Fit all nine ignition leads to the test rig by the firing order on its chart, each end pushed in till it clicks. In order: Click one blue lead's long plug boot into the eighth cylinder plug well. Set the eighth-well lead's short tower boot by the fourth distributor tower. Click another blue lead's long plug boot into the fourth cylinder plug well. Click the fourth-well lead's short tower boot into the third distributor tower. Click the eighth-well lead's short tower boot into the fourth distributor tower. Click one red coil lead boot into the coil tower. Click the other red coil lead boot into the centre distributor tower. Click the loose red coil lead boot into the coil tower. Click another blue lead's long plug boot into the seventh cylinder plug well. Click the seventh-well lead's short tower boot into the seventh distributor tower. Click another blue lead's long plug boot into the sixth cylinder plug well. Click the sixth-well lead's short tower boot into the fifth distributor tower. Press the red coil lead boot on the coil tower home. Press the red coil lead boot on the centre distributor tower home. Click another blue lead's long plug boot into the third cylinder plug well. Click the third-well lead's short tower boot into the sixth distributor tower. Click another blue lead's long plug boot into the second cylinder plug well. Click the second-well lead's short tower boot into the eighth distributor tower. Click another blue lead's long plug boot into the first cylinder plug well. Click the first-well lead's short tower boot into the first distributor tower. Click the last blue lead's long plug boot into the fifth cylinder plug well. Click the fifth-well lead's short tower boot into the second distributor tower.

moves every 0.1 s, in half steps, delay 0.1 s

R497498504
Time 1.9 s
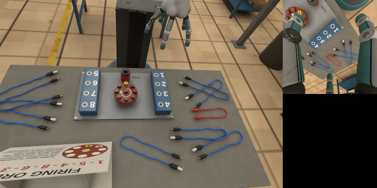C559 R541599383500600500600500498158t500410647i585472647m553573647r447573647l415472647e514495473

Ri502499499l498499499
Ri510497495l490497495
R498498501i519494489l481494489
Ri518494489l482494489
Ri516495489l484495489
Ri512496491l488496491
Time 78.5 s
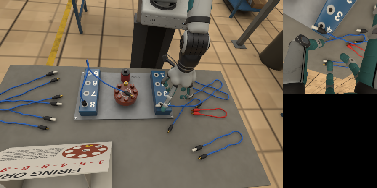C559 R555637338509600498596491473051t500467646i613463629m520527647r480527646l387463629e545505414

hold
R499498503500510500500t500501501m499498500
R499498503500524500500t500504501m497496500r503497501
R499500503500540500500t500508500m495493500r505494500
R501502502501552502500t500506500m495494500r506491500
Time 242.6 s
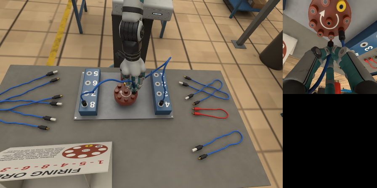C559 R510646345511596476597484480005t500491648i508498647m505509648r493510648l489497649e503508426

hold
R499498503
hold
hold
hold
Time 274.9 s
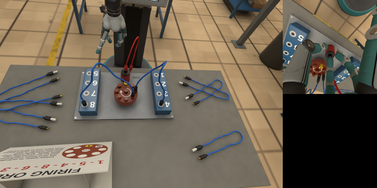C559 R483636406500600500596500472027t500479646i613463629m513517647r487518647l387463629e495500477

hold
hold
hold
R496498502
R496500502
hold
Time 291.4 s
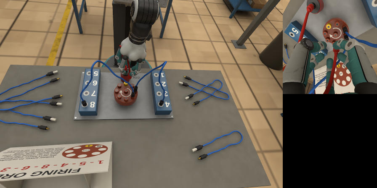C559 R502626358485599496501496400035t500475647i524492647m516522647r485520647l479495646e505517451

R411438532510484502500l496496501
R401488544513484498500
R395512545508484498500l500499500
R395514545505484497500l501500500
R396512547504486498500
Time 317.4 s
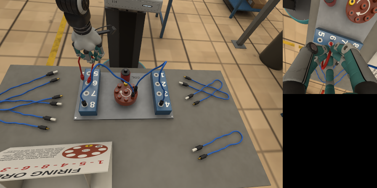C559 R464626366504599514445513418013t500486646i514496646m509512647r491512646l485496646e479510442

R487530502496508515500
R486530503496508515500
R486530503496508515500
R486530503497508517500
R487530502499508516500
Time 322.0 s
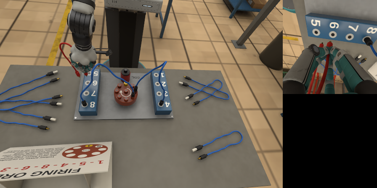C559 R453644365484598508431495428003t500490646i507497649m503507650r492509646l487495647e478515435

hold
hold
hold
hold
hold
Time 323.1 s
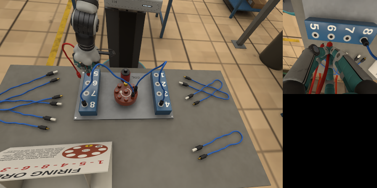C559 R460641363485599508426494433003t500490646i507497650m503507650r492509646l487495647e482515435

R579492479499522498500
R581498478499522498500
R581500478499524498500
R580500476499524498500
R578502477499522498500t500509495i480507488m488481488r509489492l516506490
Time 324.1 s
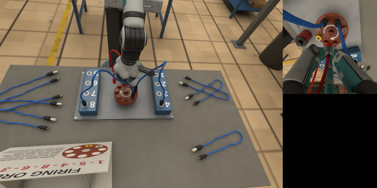C559 R501643351492599512405496468003t500490646i507497650m503507651r492508646l487495647e497523427

R503516501
hold
hold
hold
hold
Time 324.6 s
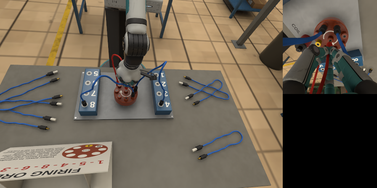C559 R502646350492599511405496468003t500490646i507497650m503507651r492508646l487495647e498524426

R496498502
R495498503
hold
hold
hold
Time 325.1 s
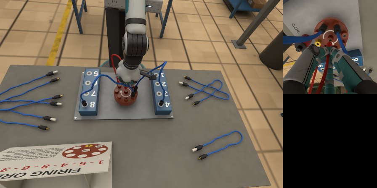C559 R501646350492599511405496468003t500490646i507497650m503507651r492508646l487495647e497524426

hold
hold
hold
R496502502
R496506502
R496506502
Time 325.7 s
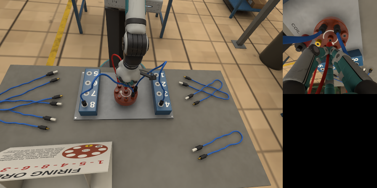C559 R501647350492599511405496468003t500490646i507497650m503507651r492508646l487495647e497525426

R499506503
R499506503
R499504503
R496502502
Ri481507489m489482489r508491492l515506491
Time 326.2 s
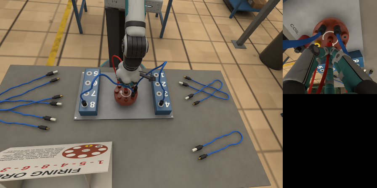C559 R501648350492599511405496468003t500490646i507497650m503507651r492508646l487495647e497525425

Ri480507487m488481487r509490491l517507489
hold
hold
R501502502t500511494i477508486m486478485r511487490l519507488
R504504503t500508495i482506489m490482489r508491493l515506491
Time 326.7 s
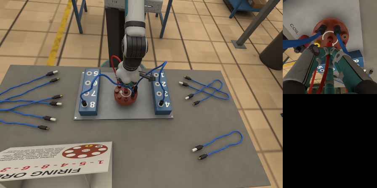C559 R501649350492599511405496468003t500490646i507498650m503507651r492508646l487495647e497526425

R501508502t500504497i487504493m493487492r505495496l510504494
R499512503t500504498i488504494m493487493l509504495
R497514504r505495496
R499514503
R499516503
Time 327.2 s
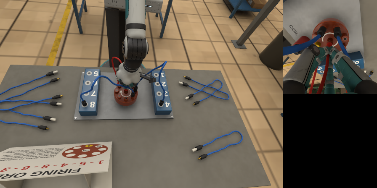C559 R502650350492599511405496468004t500490646i507497651m503507651r492509646l487495647e498527424

R497518504
R497518504t500505497i486505492m492486492l511504494
Rt500506497i485505492m492485492r507493495l512505494
Rt500507496i484506490m491484490r507492494l513505492
Rt500508496i482506490m490483490r508491494l514506492
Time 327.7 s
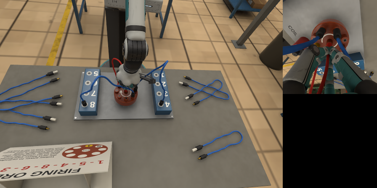C559 R502652350492599511405496468004t500490646i507497650m503507651r492509646l487495647e498527423

Ri481507489m489482489r509490493l515506491
hold
Rt500506497i485505492m491485492r506493495l512505494
Rt500504497i488504493m493488493r505495496l509504495
Rt500504498l510504495
Rt500505497i486505492m492486492r506494495l511505494
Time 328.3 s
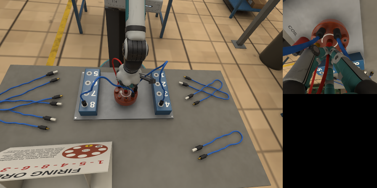C559 R502652350492599511405496468004t500490646i507497651m503507650r492509646l486494647e498528423

Rt500507497i484506492m492485492r507493495l513505493
Rt500508496i483506490m491484491r508492494l514506492
Ri481507489m490483489r508491493l515506491
Rt500509495i480507489m489482489r509490493l516507491
Ri479507488m488480488r510489492l517507490
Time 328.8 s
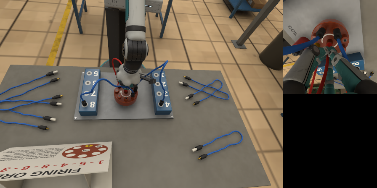C559 R502652350492599511405496468004t500490646i506498650m503507651r492509646l487495647e498528423

Rt500510494i478507486m487479486r510488491l518507489
Rt500511493i477508485m487478485r511487490l519507488
Rt500512493i475508484m486477484r511487489l520508487
Rt500511494i477508486m487479486r510488491l519507489
Rt500506497i484506491m491484491r507493495l513505493
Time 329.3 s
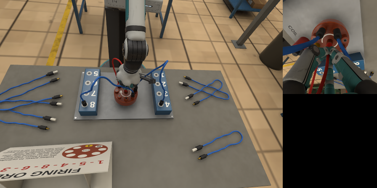C559 R502652350492599511405496468003t500490646i507498651m503507651r492508645l487495647e498528423

R497506504t500504498i487504493m493488493r505496497l509504495
R497502504
R497498504
R497494504
R497492504
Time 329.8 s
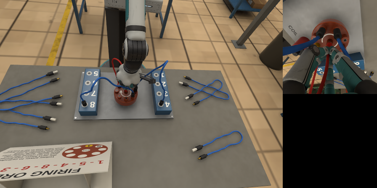C559 R502651350492599512405496468004t500490646i507497651m503508651r492509646l487495647e498527424

hold
hold
hold
hold
Ri488504493m493488493r505495496l509504495
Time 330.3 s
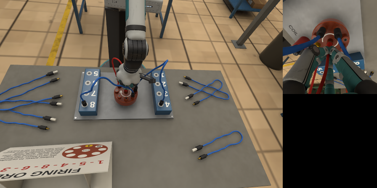C559 R502651350492599511405496468004t500490646i507497651m503508651r492509646l487495647e498527424

Rt500498499i496502496m499495497r501500498l503502497
Rt500489500i510497498m507507497r496508500l494499499
Rt500485500i517495496m513514498r493511500l489498499
Rt500486501i519495497m512513497r493511501l488497500
Rt500490500i518496497l492498500
Rt500494501i515497499r498503501l497499501
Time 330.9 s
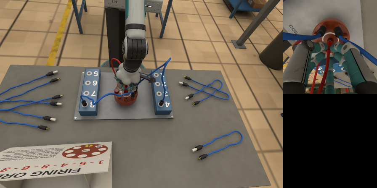C559 R501651351492599512405496468032t500475646i518493645m513518647r486519646l477492646e498527424

Ri513497500
R501494497i513498502
R501482497i512498504
R499470498t500501500i512499505
R496464500
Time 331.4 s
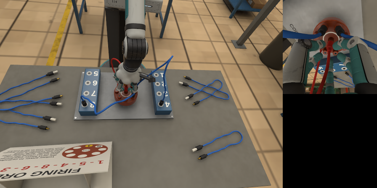C559 R501649351492599512405496468039t500470647i526491644m515521647r485521647l475492647e497525425

R490460503t500503500i507500503
R484456508i504500502
R478450511i501501502
R472450516i499501501
R468450516i497501500
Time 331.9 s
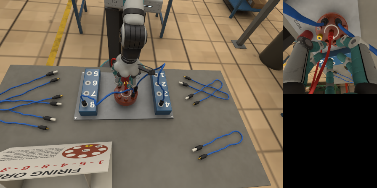C559 R498637352492599511405496468037t500473647i533491648m515521647r485521647l475492647e495518431

R464450518i494501499
R462452518i493501499
R464456518i495500499
R471464514i497500499
R482478509
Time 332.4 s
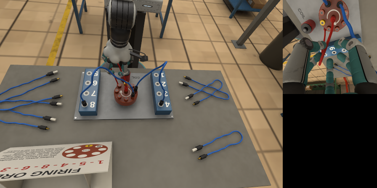C559 R489625356492599511405496468037t500474647i526492647m515521647r485521647l475492647e491512439

hold
hold
hold
hold
hold
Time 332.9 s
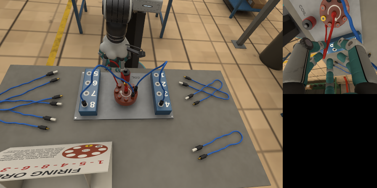C559 R487623357492599512405496468037t500473647i525492647m515521647r485521647l475492647e491511439

hold
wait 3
R495484503t500502500i498501500m499498500r501499500l502500500
R490472503t500505498i493502497m496494497r504495497l507502497
R489466501t500510496i487504494m492488494r508489494l513504494
R488468503500498500500t500500501i500500501m500501500r500500501l499500500
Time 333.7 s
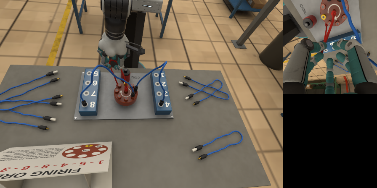C559 R486619357492599511405496468025t500479645i519494644m512516644r488516644l482494644e490510441

R486482518496486502500t500497501i504499502m503504502
R484498535492472502500t500495502m504506503r496505503
R483502542487462502500i503499501
R480504545487456504500
R481510547487452506500
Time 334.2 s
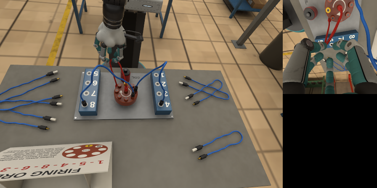C559 R482617365488599500418490444032t500476647i523493646m514520646r486519647l477492646e490503452

R483514546486448507500
R483516546484442508500
R484518545485440510500
R488524544486438512500
R493528539484436512500
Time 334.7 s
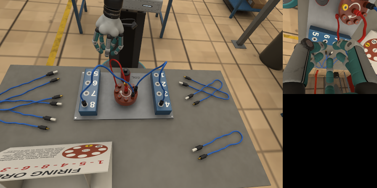C559 R478623376485597479460475412033t500476647i523493647m514520646r486519647l477492646e489497467

R494532534485434514500
R498536528486434516500
R502540521486434516500
R506544517487436515500
R507548510487438515500
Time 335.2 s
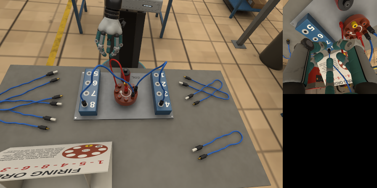C559 R478632382491591460518461409033t500476647i523493647m514520646r486519647l477492646e489495471

R511548504486440518500
R513546500488446517500
R514544497487450515500
R515544495487454515500
R516544492487458515500
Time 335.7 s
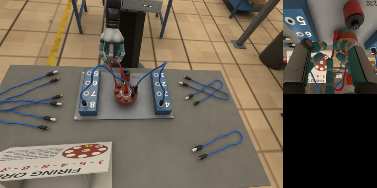C559 R482645381502585447566459437033t500475647i523493647m514520646r486519647l477492646e486499459

R517542489488462512500
R517538489487466511500
R515534490488470508500
R513528491490476507500
R506516495494486505500
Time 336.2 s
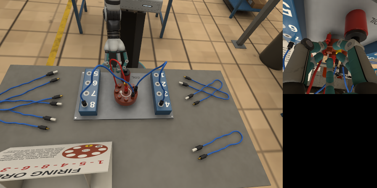C559 R488657377512579440587463469033t500475647i523493647m514520646r486519647l477492646e483509442

hold
hold
R499498503499500498500
hold
hold
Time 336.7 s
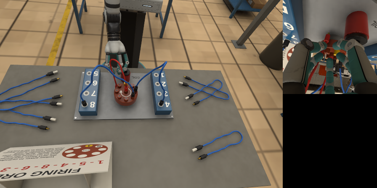C559 R488658377513578439588463471033t500475647i523493647m514520646r486519647l477492646e483510441

R497500486
R495502471
R495504467
R495506471
R497506475
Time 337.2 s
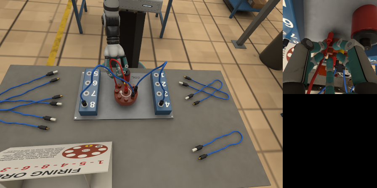C559 R487659370513578439588463471033t500475647i523493647m514520646r486519647l477492646e483512438

R498506477
R498508479
R497506481
R497502488
hold
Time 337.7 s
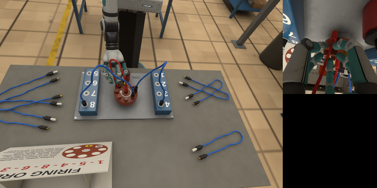C559 R487661364513578440588463471033t500475647i523493647m514520646r486519647l477492646e483515435

hold
hold
hold
hold
Rt500504500i497501500m498498500r502497500l503501500
Rt500505500i495501500m497496500r503496500l504501500
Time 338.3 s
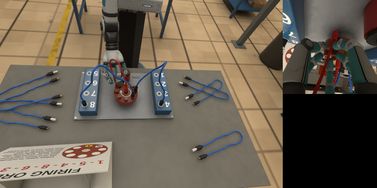C559 R487661364513578439588463471032t500476647i523493647m514520646r486519647l477492646e482515435

Rt500505500i495502500r503496500l504501500
Rt500505500i495502500m497496500r503496500l504501500
Rm498497500l504502500
Rt500503498i496501498m498496498r503496498l504501498
Rt500508496i489503494m493491494r507491494l511504495
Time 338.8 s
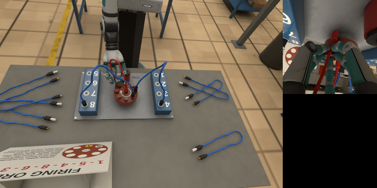C559 R487661364513578439588463471020t500483647i517495647m511515647r489514647l482494647e482515435

Rt500500501i499500500m499499500r501500500l501500500
R497498504503498505500t500498502i502499502m501502502r498502502
R493498508505498515500i504499503r497504503l496499503
R490498512508496521500i502499501l498500501
R490500512511494523500i501500500
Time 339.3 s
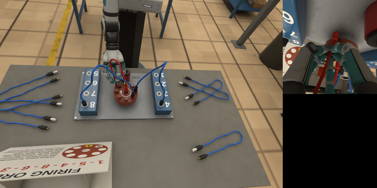C559 R486661365508581442591470471016t500484647i515495647m509513646r490513647l484495646e484514436

R487500511514492524500
R487500511519490520500
R487502511520488514500
R487506511522488509500
R488508508523488506500
